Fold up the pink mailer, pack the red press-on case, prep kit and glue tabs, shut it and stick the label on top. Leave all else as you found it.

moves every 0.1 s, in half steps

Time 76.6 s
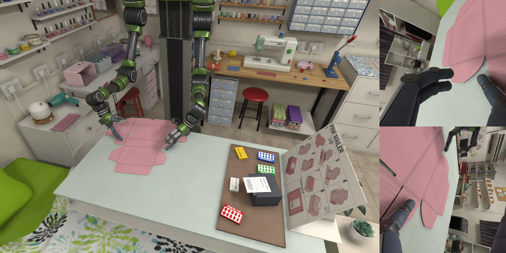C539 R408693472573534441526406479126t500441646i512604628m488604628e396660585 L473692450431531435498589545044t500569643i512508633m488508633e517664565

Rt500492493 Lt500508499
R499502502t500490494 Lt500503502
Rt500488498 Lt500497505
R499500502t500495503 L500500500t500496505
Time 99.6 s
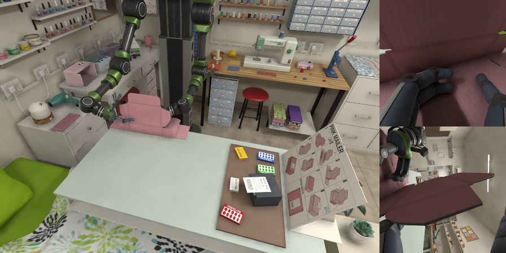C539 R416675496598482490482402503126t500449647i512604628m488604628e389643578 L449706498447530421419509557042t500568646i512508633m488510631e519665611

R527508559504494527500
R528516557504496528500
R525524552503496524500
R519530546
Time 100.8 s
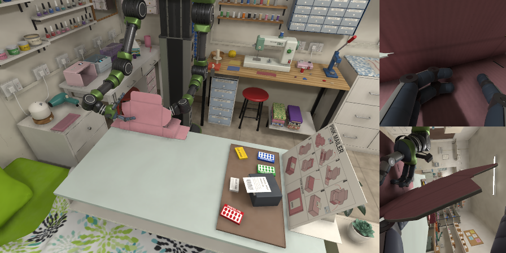C539 R417675497598484491484401502126t500451648i512604628m488604628e391647582 L450706498448530420418509557044t500570645i512507634m488512630e519665611

R467506418499524485500 L501516504495500496500
R464518428500536494500 L501512504493500496500
R452524447501542503500 L501508503492500498500
R427518473506542514500 L501504503492500498500t500499500m500496504
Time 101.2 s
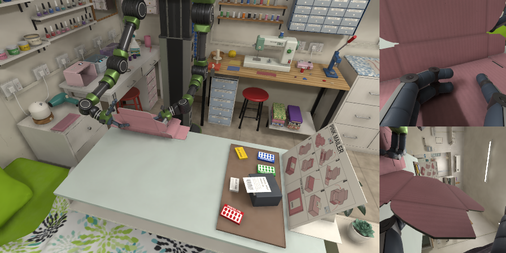C539 R410678485594480472481402506126t500450648i512604628m488604628e386640575 L449706498447528420418510557043t500569646i512508633m488511631e519665612

R404510499509540524500 L499502502492500498500t500499499m500494505
R381502517512538529500 Lm500492507
R390498524512532527500 Lt500499499m500490508
R427496517 L502504501m500490508
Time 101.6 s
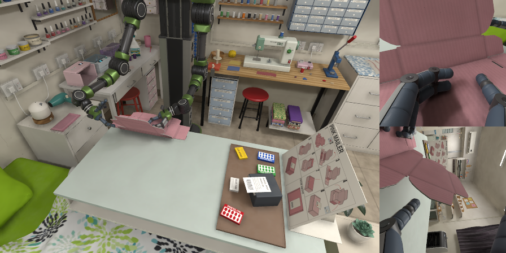C539 R391679486588498452498400501126t500450648i512604628m488604628e384648586 L449706498448526419418512557044t500568645i512508633m488506635e519665612

R468498509 Lt500500501m500492506
hold
hold
hold
Lt500501500m500506494
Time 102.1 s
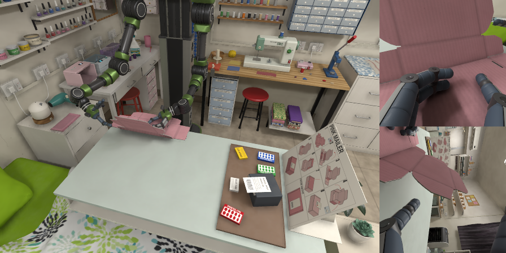C539 R388679487587499450500400501126t500450648i512604628m488604628e384648588 L449706498447526419419512557045t500568646i512508633m488505636e519665612

Lt500502499m500507492
R504500501 Lm500509491
R504502501 Lt500502499m500507492
Lm500504497
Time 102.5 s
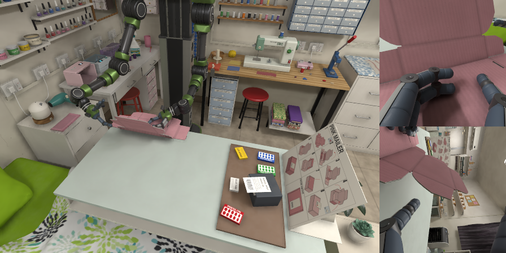C539 R389679486587499450500400501126t500450648i512604628m488604628e384649588 L449706498447526419418511557042t500569645i512508633m488514627e519665612

R502500501 Lt500501500m500498503
Lt500499501m500495506
Lt500498501
Lm500493506
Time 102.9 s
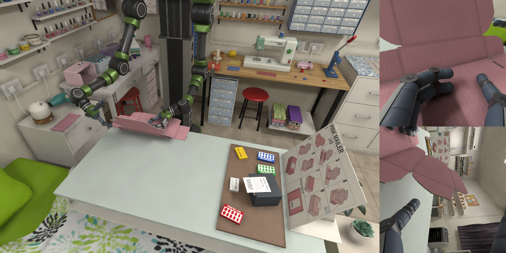C539 R389679486587499450499400501126t500450648i512604628m488604628e384648588 L449706498447526419418511556043t500569646i512508633m488511631e519665612

Rt500496499i500497502m500497502 Lt500497501m500491507
Rt500485499i500488509m500488509 Lm500490507
Rt500483499i500481514m500481514 Lm500490506
Rt500486499i500481513m500481513 Lt500500499m500493505
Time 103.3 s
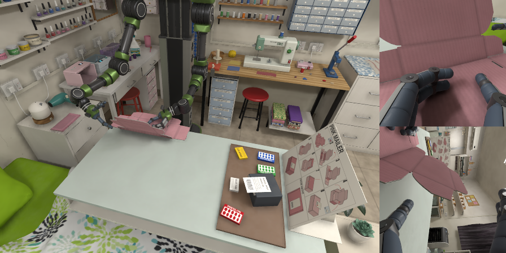C539 R389679486587499450499400501126t500436647i512591638m488591638e384648588 L449706498447526419418512557044t500567646i512508633m488504636e519665612

Ri500480511m500480511 Lt500501499m500497502
Rt500497499i500479510m500479510
Ri500479508m500479508
Ri500478506m500478506
